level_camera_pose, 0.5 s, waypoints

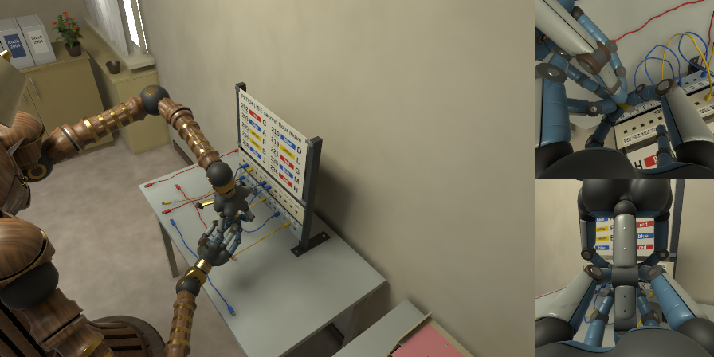R -110 1022 936, 51 -31 80, 71 67 -19, 13, tips 0 -15 180, 16 0 180, 0 18 179, -17 0 179. L -93 1021 962, 16 95 26, -85 0 53, 9, tips 0 14 161, 116 0 177, 0 -15 161, -117 0 177. Base. Camera 2049, 1 65 76, 100 -2 0
R472756484551469580571567481013t500500500i500500500m500500500r500500500 L477755490516595526415500553009t500500500i500500500m500500500r500500500 B500500500

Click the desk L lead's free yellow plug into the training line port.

R472756484550469581572567481000t500507496i491500495m501492495r510500496 L477755490516595526416500554000t500493495m500511491
